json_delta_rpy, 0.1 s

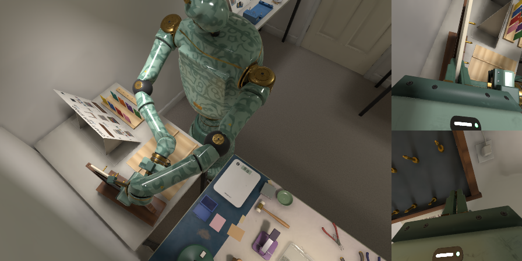R 629 136 228, 94 25 -24, -23 97 11, 5. L 672 99 275, 15 -57 -80, -97 -23 -1, 8. Base. Camera 668 477 1156, -36 -34 -87, -68 73 0

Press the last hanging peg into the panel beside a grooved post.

{"right": {"position": {"x": 2.9, "y": 0.6, "z": -0.2}, "grip": 0.00}, "left": {"grip": 0.00}}
